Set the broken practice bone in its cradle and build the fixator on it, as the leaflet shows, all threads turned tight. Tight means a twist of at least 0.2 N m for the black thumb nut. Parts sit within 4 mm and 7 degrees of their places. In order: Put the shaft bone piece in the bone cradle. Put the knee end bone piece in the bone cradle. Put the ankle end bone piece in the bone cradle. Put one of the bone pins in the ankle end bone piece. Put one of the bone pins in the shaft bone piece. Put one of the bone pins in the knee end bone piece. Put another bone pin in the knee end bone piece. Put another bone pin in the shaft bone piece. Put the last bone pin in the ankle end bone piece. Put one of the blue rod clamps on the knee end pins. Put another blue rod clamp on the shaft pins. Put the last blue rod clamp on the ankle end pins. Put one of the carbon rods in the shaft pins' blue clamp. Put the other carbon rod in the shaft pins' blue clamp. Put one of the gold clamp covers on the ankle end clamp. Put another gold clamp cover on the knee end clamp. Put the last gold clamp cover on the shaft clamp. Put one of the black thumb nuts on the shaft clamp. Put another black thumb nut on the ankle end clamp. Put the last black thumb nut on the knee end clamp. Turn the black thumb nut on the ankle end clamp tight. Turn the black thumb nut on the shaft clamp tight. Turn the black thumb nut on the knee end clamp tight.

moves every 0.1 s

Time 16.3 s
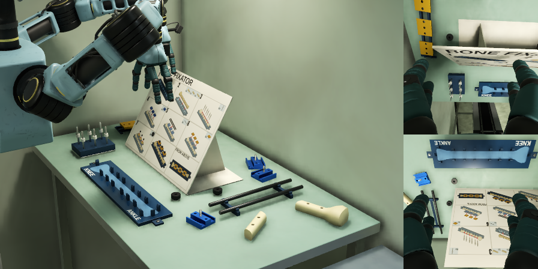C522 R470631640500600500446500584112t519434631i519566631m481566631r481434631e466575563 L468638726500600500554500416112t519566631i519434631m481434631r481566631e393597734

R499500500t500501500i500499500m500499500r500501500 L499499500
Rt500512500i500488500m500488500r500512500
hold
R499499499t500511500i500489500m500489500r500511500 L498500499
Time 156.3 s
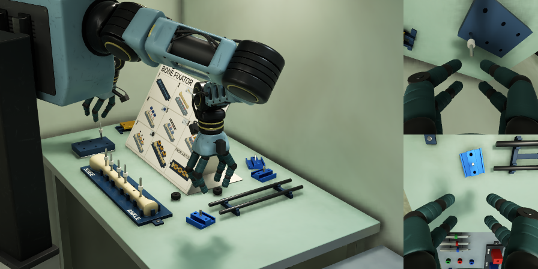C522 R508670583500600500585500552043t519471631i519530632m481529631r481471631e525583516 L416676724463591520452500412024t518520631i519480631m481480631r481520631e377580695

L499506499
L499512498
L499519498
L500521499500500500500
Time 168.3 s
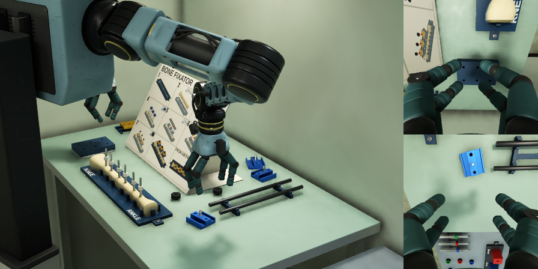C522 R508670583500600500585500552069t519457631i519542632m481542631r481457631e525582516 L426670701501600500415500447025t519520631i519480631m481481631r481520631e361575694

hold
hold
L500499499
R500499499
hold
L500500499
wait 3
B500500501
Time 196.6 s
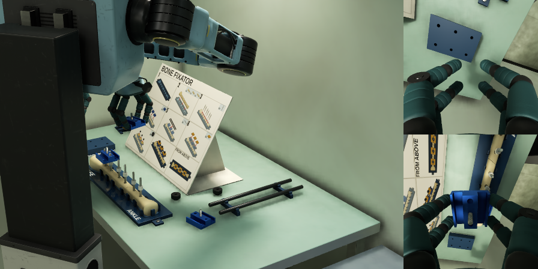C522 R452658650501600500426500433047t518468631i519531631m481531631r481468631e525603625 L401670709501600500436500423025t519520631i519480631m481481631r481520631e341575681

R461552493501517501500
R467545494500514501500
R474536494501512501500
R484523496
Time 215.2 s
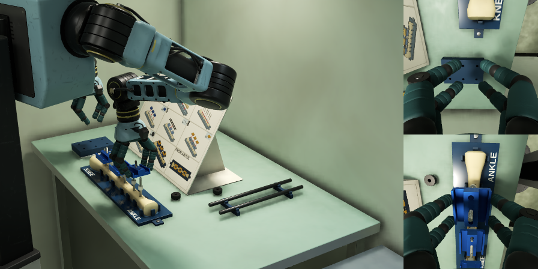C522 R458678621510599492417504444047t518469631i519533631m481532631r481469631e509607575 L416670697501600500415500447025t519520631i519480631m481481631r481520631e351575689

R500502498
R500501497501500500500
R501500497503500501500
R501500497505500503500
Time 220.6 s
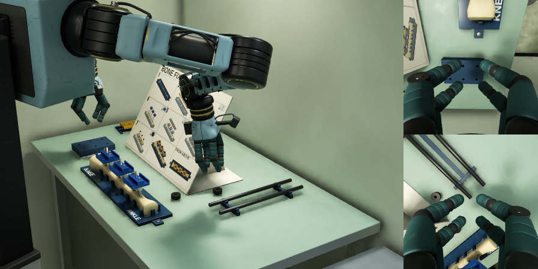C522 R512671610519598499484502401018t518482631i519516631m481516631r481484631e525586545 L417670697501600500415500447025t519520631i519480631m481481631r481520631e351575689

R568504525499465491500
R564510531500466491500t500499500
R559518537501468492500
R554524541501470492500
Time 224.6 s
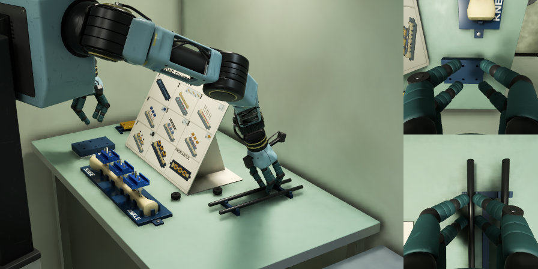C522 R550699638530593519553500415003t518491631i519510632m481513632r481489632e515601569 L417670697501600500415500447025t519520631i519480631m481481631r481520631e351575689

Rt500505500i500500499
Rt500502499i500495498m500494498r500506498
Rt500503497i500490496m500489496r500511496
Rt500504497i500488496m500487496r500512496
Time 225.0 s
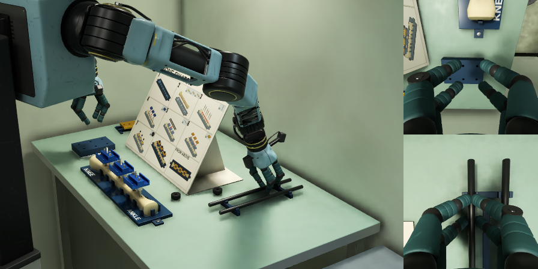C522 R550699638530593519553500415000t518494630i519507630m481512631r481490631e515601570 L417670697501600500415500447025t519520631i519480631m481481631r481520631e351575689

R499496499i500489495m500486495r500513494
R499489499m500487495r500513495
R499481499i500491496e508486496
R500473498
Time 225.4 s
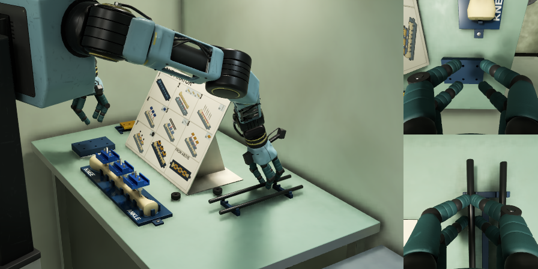C522 R550695638531593519553500415000t518494630i519506630m481512631r481490631e517599569 L417670697501600500415500447025t519520631i519480631m481481631r481520631e351575689

R496464495500502500500
R489453488499506499500
R478450478498511499500
R466455468496518498500
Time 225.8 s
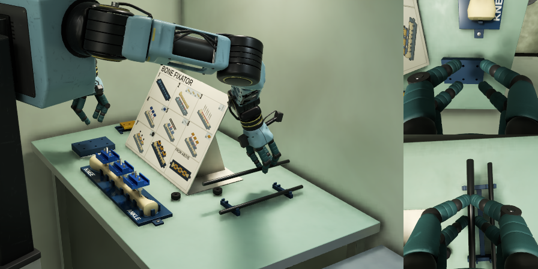C522 R546681634533593516547498412000t518494630i519506630m481512631r481490631e522590562 L417670697500600500415500447025t519520631i519480631m481481631r481520631e351575689

R456464462494523498500
R449473461493527498500
R444481463492530498500
R440489466491532499500
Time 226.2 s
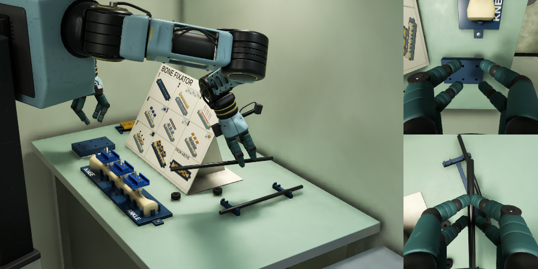C522 R529672622537593498518491402000t518494630i519506630m481512631r481490631e524586556 L417670697501600500415500447025t519520631i519480631m481481631r481520631e351575689

R436494471490533500500e494508522
R434498476489534500500e490512531
R431499483489535501500
R430500490490536502500
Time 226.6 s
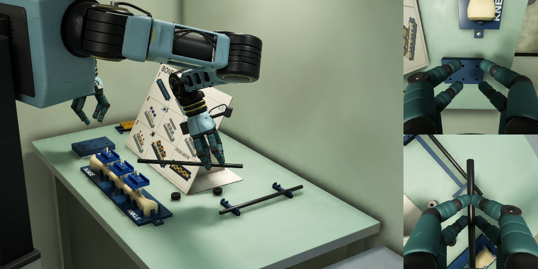C522 R508671614532591475480481404000t518494630i519506630m481512631r481490631e522589563 L417670697500600500415500447025t519520631i519480631m481481631r481520631e351575689

R429500499490535503500
R429500505491535504500
R430500512491534505500
R431500518493533506500
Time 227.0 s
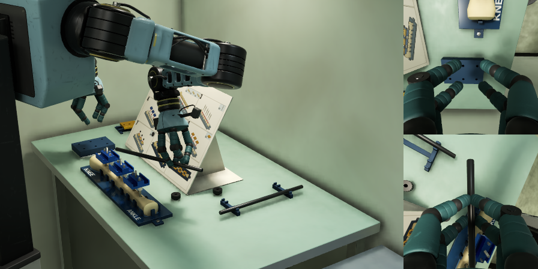C522 R484671616514589456445470422000t518494630i519506630m481512631r481490631e514596576 L417670697501600500415500447025t519520631i519480631m481481631r481520631e351575689

R435500523494531506500
R438501526495529506500
R447504526496525506500
R458509523497520505500
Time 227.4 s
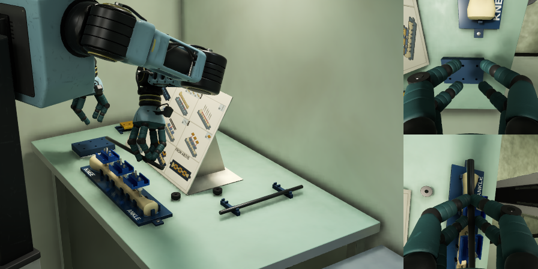C522 R464672625493586449426462445000t518494630i519506630m481512631r481490631e504603586 L416670697501600500415500447025t519520631i519480631m481481631r481520631e351575689

R471510516498514504500
hold
R494503502
hold
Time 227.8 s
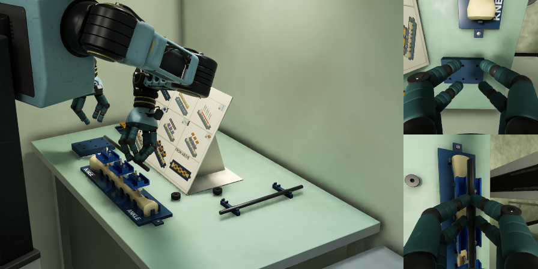C522 R458674628487585449422459453000t518494630i519506630m481512631r481490631e498606590 L416670697501600500415500447025t519520631i519480631m481481631r481520631e351575689

hold
hold
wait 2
R501500498
hold
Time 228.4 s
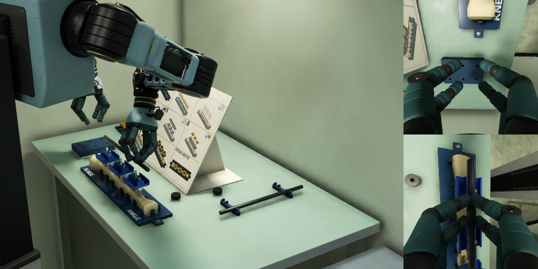C522 R459674628487585449422459452000t518494630i519506630m481512631r481490631e498606590 L416670697501600500415500447025t519520631i519480631m481481631r481520631e351575689

hold
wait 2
R501504498501500500500
R501509497
R501513496
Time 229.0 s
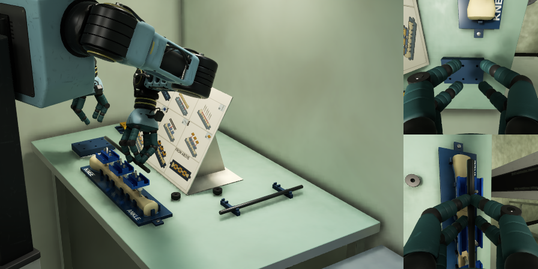C522 R459675628487585450422459452000t518494630i519506630m481512631r481490631e498606589 L416670697501600500415500447025t519520631i519480631m481481631r481520631e351575689

R500513497500500499500
R500513499496500497500
R500512500492500495500
R499511501489500493500
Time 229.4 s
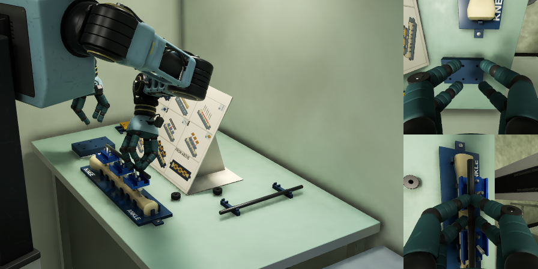C522 R459680628489583446421459454000t518494630i519506630m481512631r481490631e495608591 L417670697501600500415500447025t519520631i519480631m481481631r481520631e351575689

R498509501488500492500
R498507500489500492500t500504498i500493497m500489496r500511495
R499506500490500493500i500492496m500488495r500512494
Rt500505498i500491496
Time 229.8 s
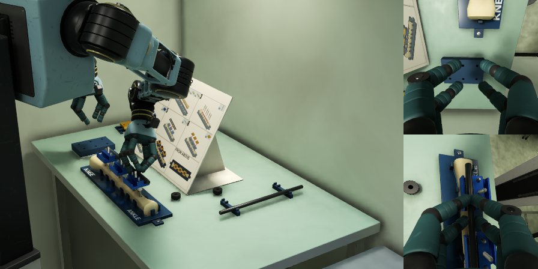C522 R459683628495576435418460460000t518494630i519506630m481512631r481491631e484609598 L416670697501600500415500447025t519520631i519480631m481481631r481520631e351575689

Rm500487495
Rr500512495
hold
Rt500502499i500495498m500491497r500508497
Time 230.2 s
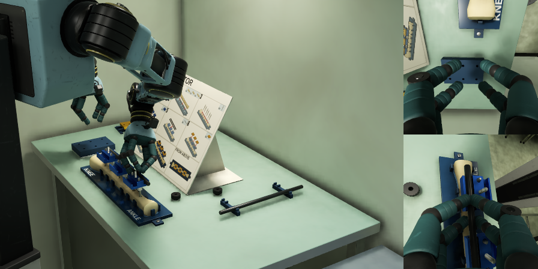C522 R459683628497574433417461460000t518494630i519506630m481512631r481491631e481609599 L417670697501600500415500447025t519520631i519480631m481481631r481520631e351575689

R500499498t500500499i500499499m500494498r500505498
Rt500500499
Rt500501500
Rt500501500
hold
Ri500497500
Rt500498500i500501500m500497498r500502499
Rt500493501i500507501m500502499r500496500
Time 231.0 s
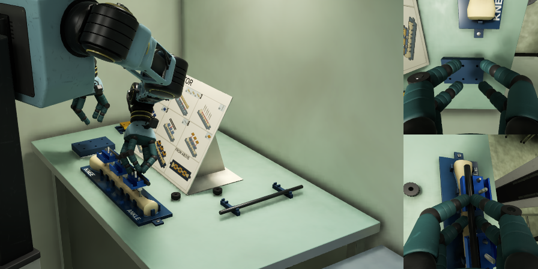C522 R459683628497574433417461460000t518492630i519507630m481512631r481490631e481609599 L416670697501600500415500447025t519520631i519480631m481481631r481520631e351575689

Rt500489501i500512501m500506500r500492500
Ri500511501m500507500r500491500
hold
Rm500503500r500497500
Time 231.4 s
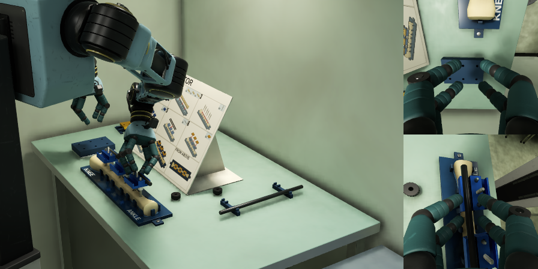C522 R459683628497574433417461460020t518482631i519518631m481519631r481481631e481609599 L416670697501600500415500447025t519520631i519480631m481481631r481520631e351575689

hold
R500498498
R500492498
R500485498
R500475499
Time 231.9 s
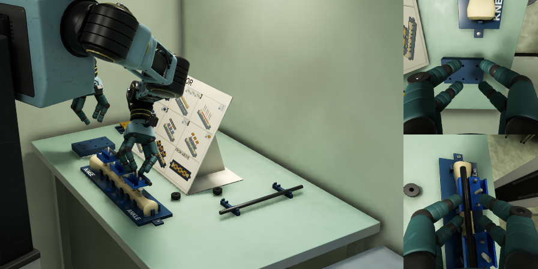C522 R459681628497574433417461460021t518481631i519519631m481519631r481481631e483608599 L416670697501600500415500447025t519520631i519480631m481481631r481520631e351575689

R503469497500499500500e519486499
R515469487501493499500
R529473475503486498500
R545483466505479498500
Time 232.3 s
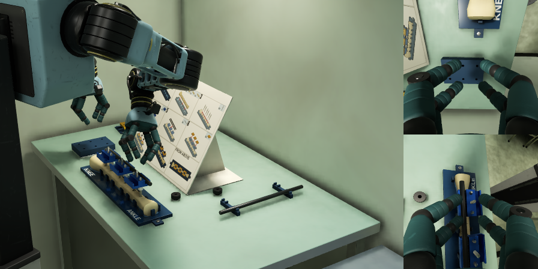C522 R463672625502576435419463454021t518481631i519519631m481519631r481481631e493603596 L416671697501600500415500447025t519520631i519480631m481481631r481520631e351575689

R555490462507474498500
R562496462508470498500
R565498465508468498500
R567499471508467499500
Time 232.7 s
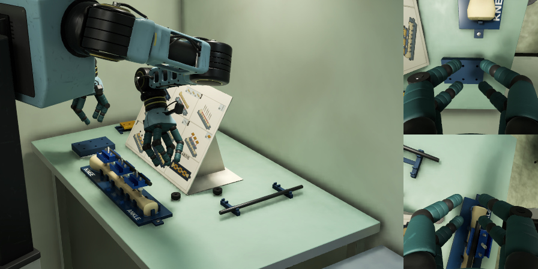C522 R482669614523581447437470428021t518481631i519519631m481519631r481481631e509597584 L417670697501600500415500447025t519520631i519480631m481481631r481520631e351575689

R569500476509466499500
R571499483509465501500
R572499490510465502500
R573500497509465503500
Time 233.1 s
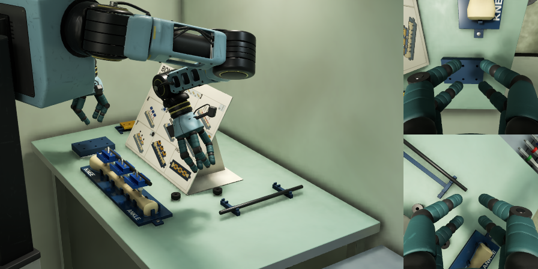C522 R506669608539586468471479407021t518481631i519519631m481519631r481481631e521588567 L417670697501600500415500447025t519520631i519480631m481481631r481520631e351575689

R572502504509465503500
R571507511509466504500
R568513517508467504500
R565521522508469505500e502497484
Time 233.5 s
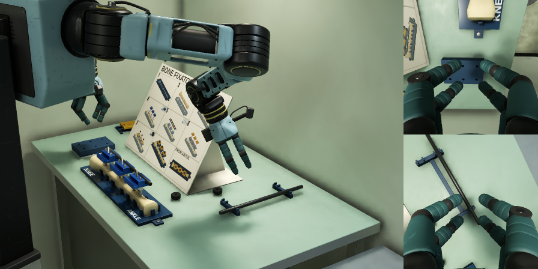C522 R530672612542590494510488401021t518481631i519519631m481519631r481481631e525582552 L417670697501600500415500447025t519520631i519480631m481481631r481520631e351575689

R562527526507471505500
R557532528506473506500
R551534529505476505500
R542530526505480504500
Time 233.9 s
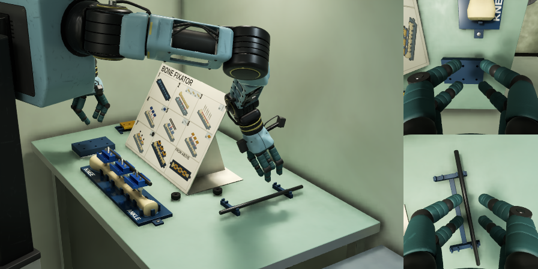C522 R549682621535593511541496409021t518481631i519519631m481519631r481481631e525584554 L417670697500600500415500447025t519520631i519480631m481481631r481520631e352575689

R531525522504485503500
R519515514503491502500
hold
hold
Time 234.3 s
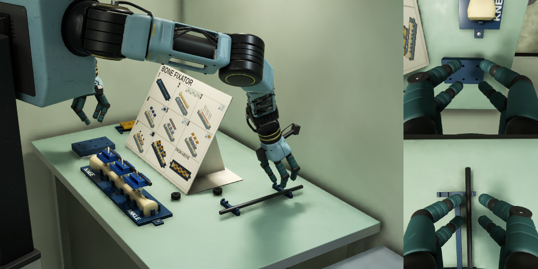C522 R558689627530594519553500415021t518481631i519519631m481519631r481481631e523589559 L417670697501600500415500447025t519520631i519480631m481481631r481520631e351575689

hold
R499500500
hold
hold
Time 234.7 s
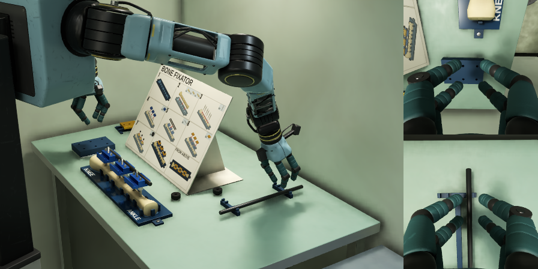C522 R558689627530594519553500415021t518481631i519519631m481519631r481481631e523589560 L417670697501600500415500447025t519520631i519480631m481481631r481520631e351575689

R498505501
R497511501500499499500
R497516501
R498518501
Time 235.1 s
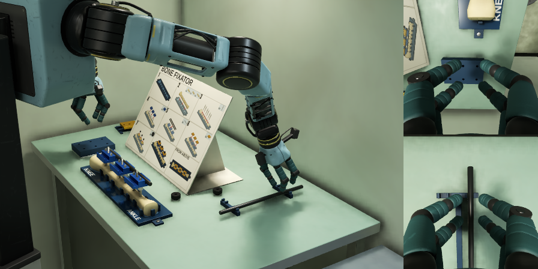C522 R557692628530593519554500416021t518481631i519519631m481519631r481481631e522591561 L417670697501600500415500447025t519520631i519480631m481481631r481520631e351575689

R498518500
R498516500
R499512498
R499508499
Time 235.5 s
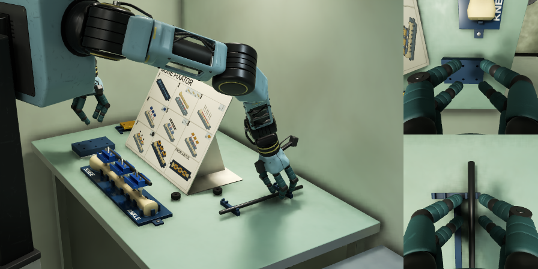C522 R557698628530593519554500416021t518481631i519519631m481519631r481481631e520595564 L417670697501600500415500447025t519520631i519480631m481481631r481520631e351575689

hold
R499501499
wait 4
R498499499
hold
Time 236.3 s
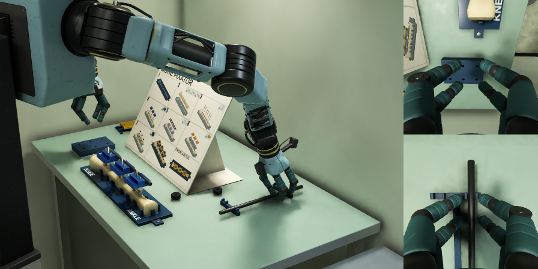C522 R557699628530593519554500416021t518481631i519519631m481519631r481481631e519596564 L417670697501600500415500447025t519520631i519480631m481481631r481520631e351575689

hold
hold
Rt500505500i500495500m500495500r500505500
hold
Rt500505500i500495500m500495500r500505500
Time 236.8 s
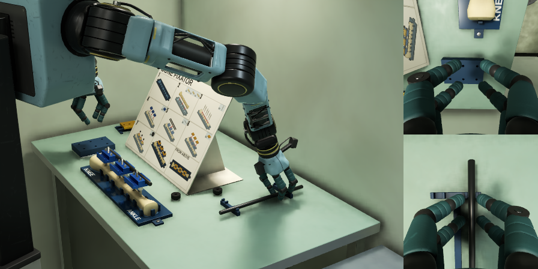C522 R557699628530593519554500416014t518485631i519515631m481516631r481485631e519596564 L417670697501600500415500447025t519520631i519480631m481481631r481520631e351575689

Rt500505500i500495500m500495500r500505500
Rt500505500i500495500m500495500r500505500
Rt500505500i500495500m500495500r500505500
Rt500505500i500495500m500499500r500505500
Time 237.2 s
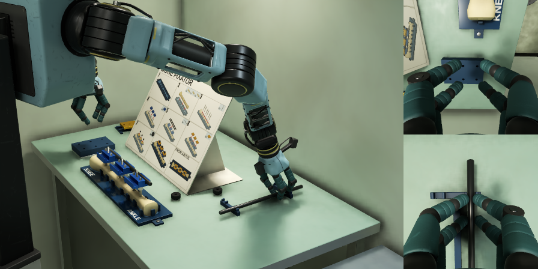C522 R557699628530593519554500416003t518491631i519510631m481512632r481488632e519596564 L417670697501600500415500447025t519520631i519480631m481481631r481520631e351575689

Rt500505500i500497500r500501500
R499498499t500502499i500496498m500495498r500505498
R499493499t500503498i500491496m500489496r500510496
R499487499t500505497i500489495m500486494r500513494
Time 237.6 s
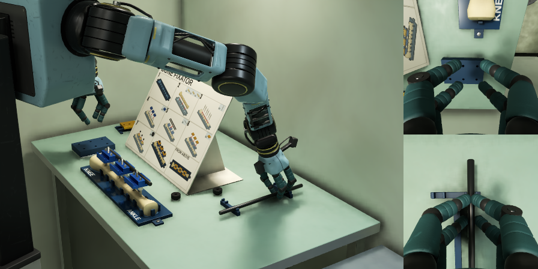C522 R557698628530593519554500416000t518494630i519507630m481512632r481489632e519595564 L417670697500600500415500447025t519520631i519480631m481481631r481520631e352575689

R499477499t500505497
R498468499
R494454499501502500500
R489442499501505501500e513465479
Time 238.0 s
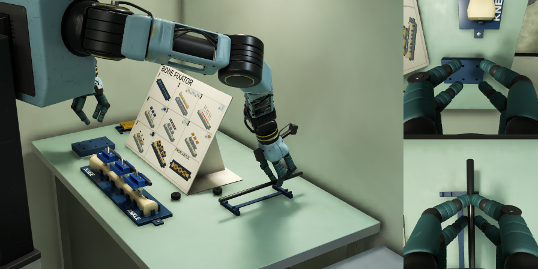C522 R556686628531593520553500415000t518494630i519506630m481511631r481490631e523589559 L417670697500600500415500447025t519520631i519480631m481481631r481520631e351575689

R478436498502509502500
R468436497503513502500
R460438496504517502500
R456440497504519502500
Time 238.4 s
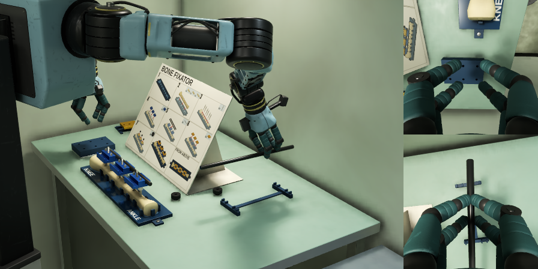C522 R546665627532593519540505408000t518494630i519506630m481511631r481490631e526578551 L417670697501600500415500447025t519520631i519480631m481481631r481520631e351575689

R452443497504520502500
R450446497505521502500
R446449497505523502500e500483501 Le501500500
R443453496506524502500e499483509
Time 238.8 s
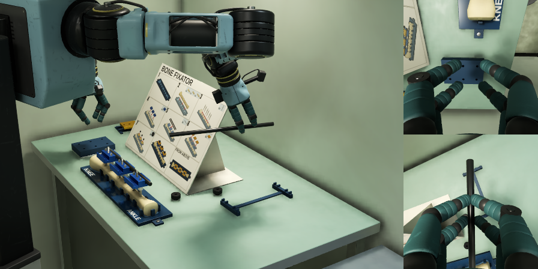C522 R530647627535592516516511402000t518494630i519506630m481511631r481490631e526572547 L417670697500600500415500447025t519520631i519480631m481481631r481520631e351575689

R439457496506526502500
R436463496507527501500
R433471496507529500500
R430480496507530499500
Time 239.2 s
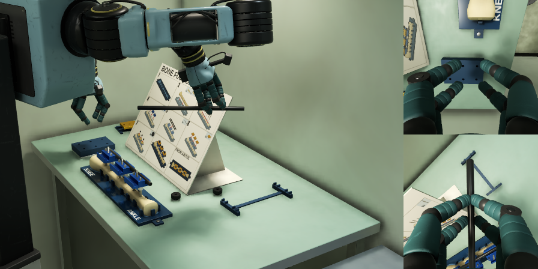C522 R509635626539591513485520403000t518494630i519506630m481511631r481490631e526568553 L417670697500600500415500447025t519520631i519480631m481481631r481520631e351576689

R427492496507531499500
R427503496507531498500
R428516496507530498500e474515569
R431527495506529497500e466514570 Le503497501
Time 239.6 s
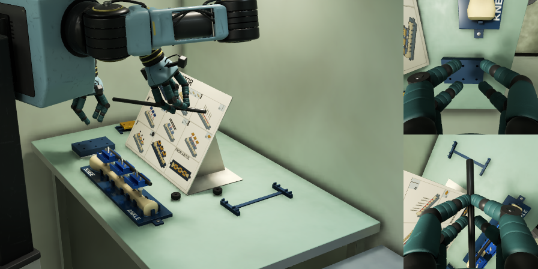C522 R485637625545589506454528416000t518494630i519506630m481511631r481490631e521571573 L417670697500600500415500447025t519520631i519480631m481481631r481520631e351576689

R436537495506526497500e459514566
R442544495505524497500e455517559
R448550496505522497500e453528549
R452554496505521497500e454538538
